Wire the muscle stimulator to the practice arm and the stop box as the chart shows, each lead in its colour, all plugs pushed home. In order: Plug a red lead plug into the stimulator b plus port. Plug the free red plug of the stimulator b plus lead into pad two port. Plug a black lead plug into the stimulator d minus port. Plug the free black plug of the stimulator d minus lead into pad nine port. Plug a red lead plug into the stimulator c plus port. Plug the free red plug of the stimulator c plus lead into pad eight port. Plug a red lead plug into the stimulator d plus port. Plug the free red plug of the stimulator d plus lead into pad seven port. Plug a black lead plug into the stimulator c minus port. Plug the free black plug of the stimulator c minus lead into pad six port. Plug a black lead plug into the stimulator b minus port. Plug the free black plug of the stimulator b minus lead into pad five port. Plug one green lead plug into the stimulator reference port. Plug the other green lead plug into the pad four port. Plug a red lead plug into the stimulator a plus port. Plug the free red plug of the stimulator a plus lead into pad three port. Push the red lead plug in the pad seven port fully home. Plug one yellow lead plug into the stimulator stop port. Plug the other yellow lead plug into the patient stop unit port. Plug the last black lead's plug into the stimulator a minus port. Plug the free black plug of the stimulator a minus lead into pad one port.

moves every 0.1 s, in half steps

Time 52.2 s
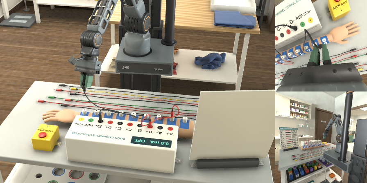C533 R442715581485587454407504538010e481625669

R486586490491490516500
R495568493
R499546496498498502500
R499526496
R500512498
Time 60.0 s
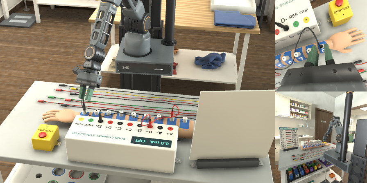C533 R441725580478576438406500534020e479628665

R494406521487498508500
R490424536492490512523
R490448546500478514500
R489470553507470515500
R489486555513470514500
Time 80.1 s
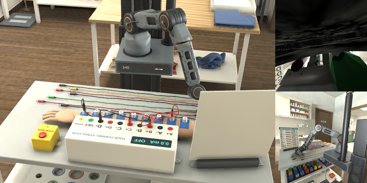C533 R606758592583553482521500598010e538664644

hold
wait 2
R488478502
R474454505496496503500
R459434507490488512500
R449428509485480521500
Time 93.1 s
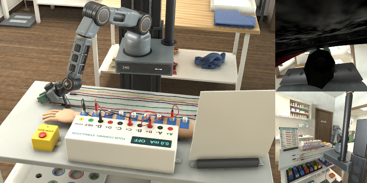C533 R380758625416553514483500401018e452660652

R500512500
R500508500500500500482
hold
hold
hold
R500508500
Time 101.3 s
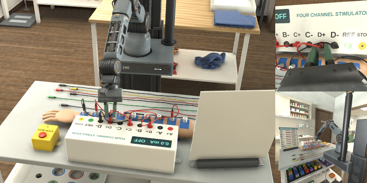C533 R471727549500586449400500500020e486643646

R505452530503506495500
R515448540512514486500
R526452546519520478500
R537462550521522478500
R548474552521522478524
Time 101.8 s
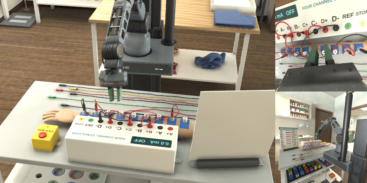C533 R477715561506591459402514516020e488633655

R554484553521522478500
R558490553520522476500
R560496550518522476500
R560500550521522478500
R562502550521522478500
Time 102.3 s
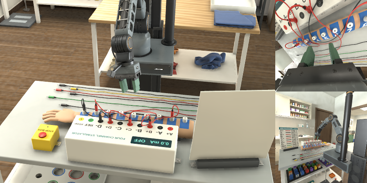C533 R493713575519595473413528539044e493627662

R563504548521522478500
R563504546520522476500
R565506543520522476500
R564508541519522478500
R566510539519522478500
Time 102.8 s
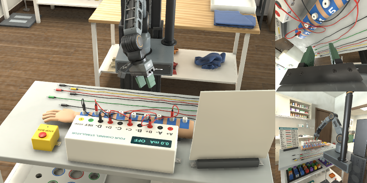C533 R510715587534593484430536562044e496624667

R567512535521522478500
R568514531521522478500
R570516528518522476500
R569518524518522476500
R571520520519522478500
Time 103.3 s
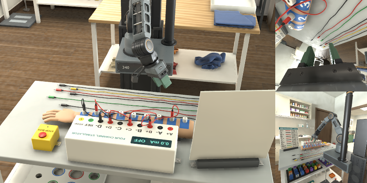C533 R529719595550586492453535581044e500624666

R570522514519522478500
R569524510519522478500
R568526504519522478500
R569530500518522476500
R569532498518522476500
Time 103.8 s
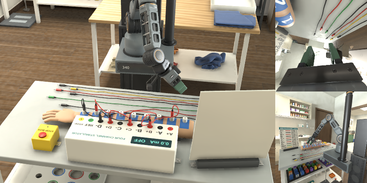C533 R549726596566575494478527594044e506629660

R567532498519522478500
R564534497519522478500
R564538495518524476500
R560542495518524476500
R556546496519522478500
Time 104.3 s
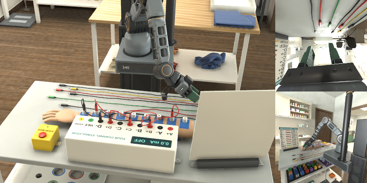C533 R566736596578562491503511599044e513638651

R546546496517520479500
R533544494513518481500
R522540496510514486500
R516534497505508493500
R510522498
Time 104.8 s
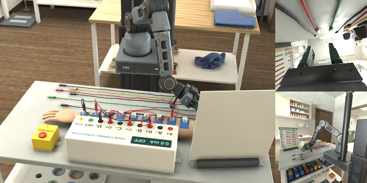C533 R574747595584553487516500599044e518648644

R504510499
hold
hold
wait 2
R504514497500502500474
R507528495
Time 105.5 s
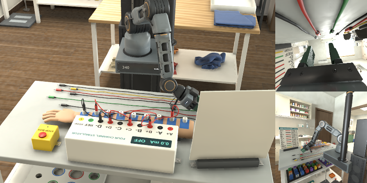C533 R574750594584553486516500599044e519650643

R507538495
R504538497
R502532500500502500500
R500522500
R500512500
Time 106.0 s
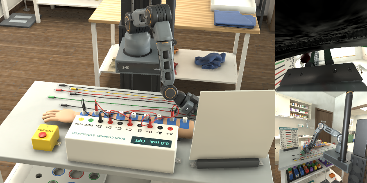C533 R575758594584553486517500599018e521657640

hold
R500500500500500500482
hold
hold
hold
hold
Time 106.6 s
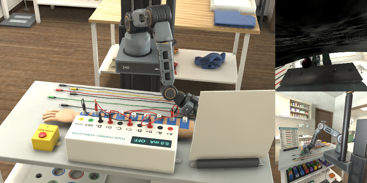C533 R575758594584553486517500599010e521658639

hold
hold
hold
R488480502500498502500
R476456504499496504500
R465440506493490516500
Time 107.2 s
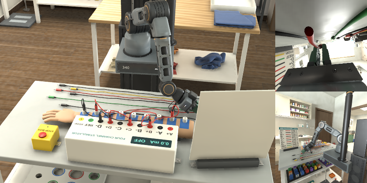C533 R572752594583555487515502599010e519653641

R457438508488484524500
R450438505487482529500
R444438504485482531500
R440444505487480531500
R436448503487480531500
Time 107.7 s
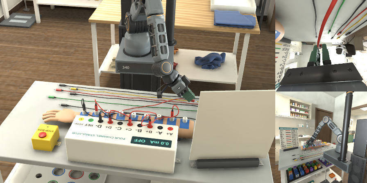C533 R557736596567574491496516599010e512636653

R431452500487480531500
R429454500485480531500
R425458499485482531500
R424462497487482531500
R420466496487480531500
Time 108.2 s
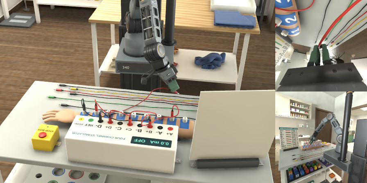C533 R537724596546588490473525593010e505626664

R420468496485480531500
R418470494485480531500
R415472493485482531500
R417476490487482531500
R417476488487480531500
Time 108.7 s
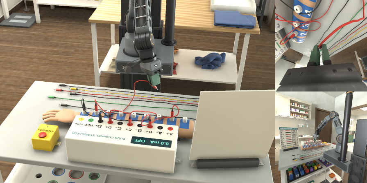C533 R515717594522596483450526583010e501622672

R416478484485480531500
R416480482485482531500
R415484478486482533500
R414488475486482533500
R415492468485480531500
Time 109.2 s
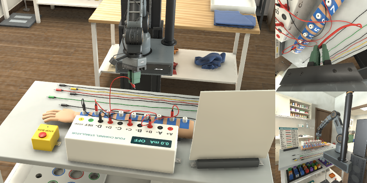C533 R492712589498596472431519569010e497620675

R418498464485480531500
R422508461485482531500
R426518460485482531500
R432532461485482531500
R443544463487482529500
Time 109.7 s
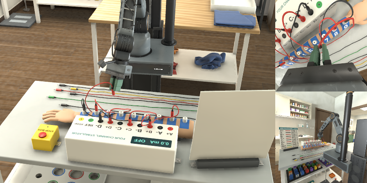C533 R472717579478588458416505555010e494623669

R463552472489486520500
R480550481494492511500
R492540489
R497526492
hold
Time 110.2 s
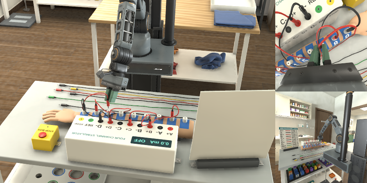C533 R468727575474584454413501550010e491629661

R500504500
hold
hold
hold
R500502500
R500508500
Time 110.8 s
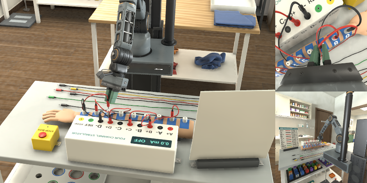C533 R468727575474585454414501550010e491629660

R500510500
R500512502
R500510502
R500510500
R500510498
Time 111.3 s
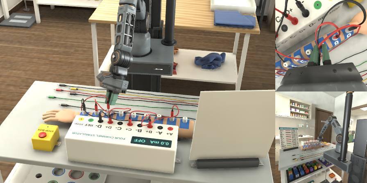C533 R468731575474585454413501550010e491630659

R500512500
R500512502
R500516502
R500518502
R500516500
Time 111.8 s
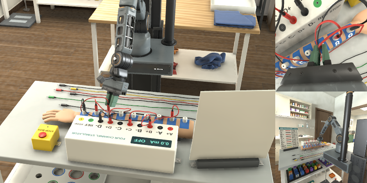C533 R468733575473584453413501550010e491631657

R500520502
R500524502
R500526502
R500522502
R500528502
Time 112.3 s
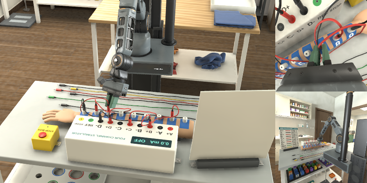C533 R468734575473583452414501550010e491632656

R500532502
R500498498500500500500
R500494500502500500500
hold
hold
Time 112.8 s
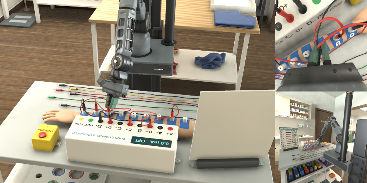C533 R468735575473584453414500550010e491632656

hold
hold
R500492502500500500500
hold
R500492502500500500500
hold
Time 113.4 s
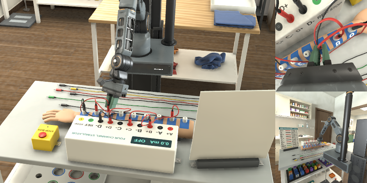C533 R468735575473584453413500550010e491632656

hold
R500500502
hold
hold
hold
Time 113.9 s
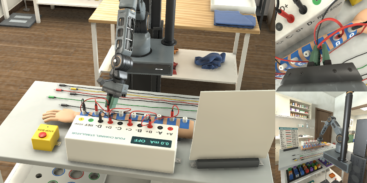C533 R468735575473584453413500550010e491632656

R500500502500500500510
hold
hold
hold
R500498500
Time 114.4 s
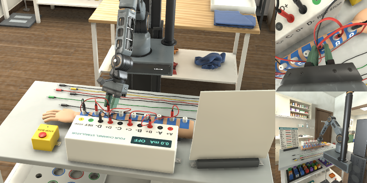C533 R468735575473584453413500550020e491632656

R503480508
R509456517502498502500
R508448525511490506500
R505454528522482508500
R497462529526476512500
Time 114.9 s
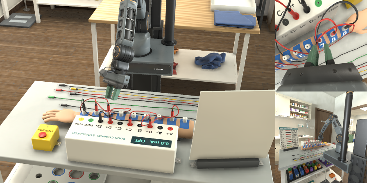C533 R470726579473586456411495546020e492626664

R490466534526474512524
R482472538529476513500
R474480537529476513500
R468488536526476512500
R462494537526476512500
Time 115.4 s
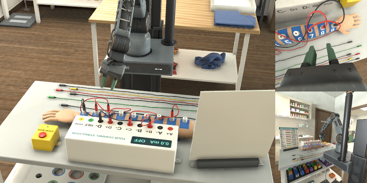C533 R464718589471592474405475518037e492623670

R460500536529476513500
R459504534529476513500
R459506532527476514500
R459506532527476514500
R459508530527476514500
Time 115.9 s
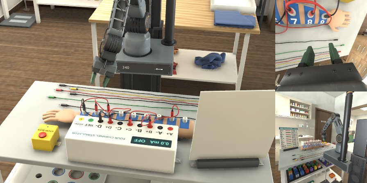C533 R453719599463593491408462488044e489623669

R456510528527476514500
R456512528527476514500
R458514526527476514500
R457516524526476512500
R457516522529476513500
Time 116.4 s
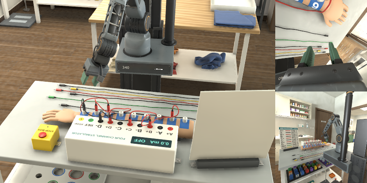C533 R441723606453588504419459457044e486626666

R455516522527476514500
R457518520527476514500
R456520518527476514500
R458522516527476514500
R458524514526476512500
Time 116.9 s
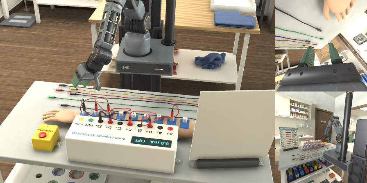C533 R429728611441579514437465431044e481630661

R458524514526476512500
R460526513527476514500
R462528513527474514500
R463530511527474514500
R463532511527476514500
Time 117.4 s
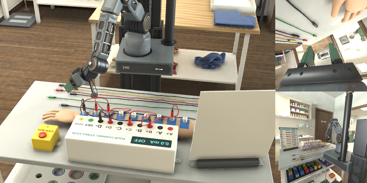C533 R419735614428568517459479411044e476637655

R467534508527476514500
R471536507526476512500
R479534506522478512500
R482530503520480511500
R486528502513488506500
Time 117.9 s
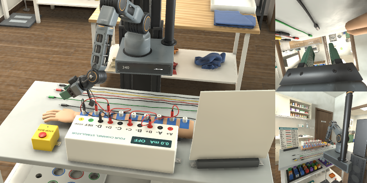C533 R411745616418555515480498402044e472646649

R490526502507494503500
R494518501
hold
hold
hold
hold
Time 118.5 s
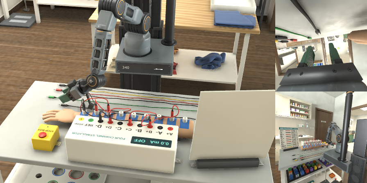C533 R410748616417553515483500401044e470649647

R500514500500500500474
R502530502
R502536502
R500536500
R500530500
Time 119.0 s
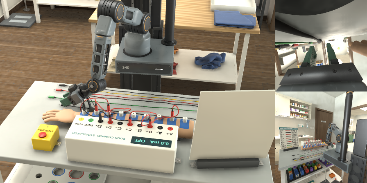C533 R410755616417553515483500401028e469654644

R500522500
R500510500
hold
R500502500500500500482
hold
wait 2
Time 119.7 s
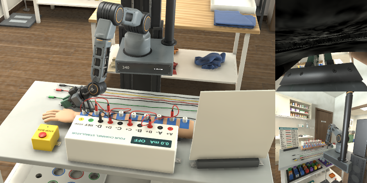C533 R410758617416553515483500401018e468656643

hold
hold
hold
hold
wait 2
R512482500500502498500
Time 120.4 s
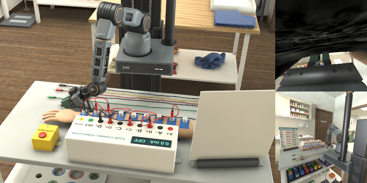C533 R410758616416553514483500401010e468656643

R524460498497504496500
R533442494488510490500
R537440493481516483500
R541438491476520480500
R545438488476520480500
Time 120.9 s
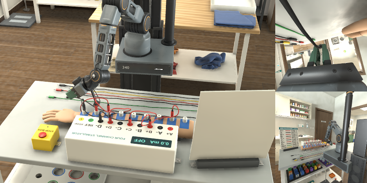C533 R418746615423562515474492404010e475642650

R549440487476520480500
R552442485476522480500
R552444485478522479500
R553446480478520479500
R557448480476520480500
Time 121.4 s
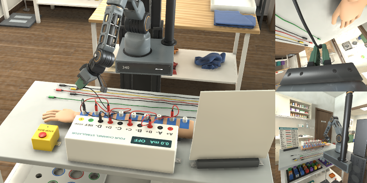C533 R433729611441579512452477415010e483630661

R559450477476520478500
R561452475476520478500
R560454473476522480500
R562456471476522480500
R561460465476520478500
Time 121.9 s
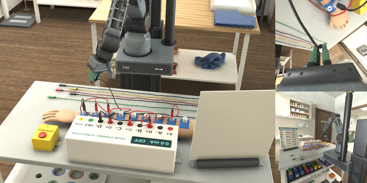C533 R448717605456590504434471431010e489623670

R559464457476520478500
R558466451476520480500
R555472444476520480500
R550478438476520480500
R545482431476520480500
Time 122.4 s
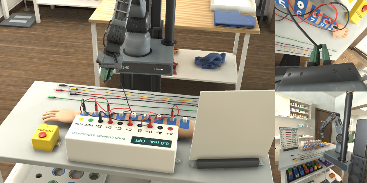C533 R465708590475596487416472454010e492622671

R540488430476520480500
R536494427476520480500
R531498423476520480500
R528502420474520480500
R525508421474520480500
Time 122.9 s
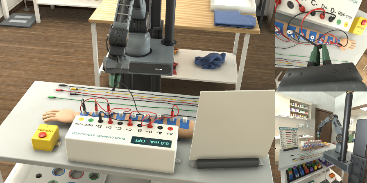C533 R474706570489595470405481476010e492627663

R523514423474520480500
R523522425474520480500
R520532429476518480500
R516542440476518482500
R509550458481514487500
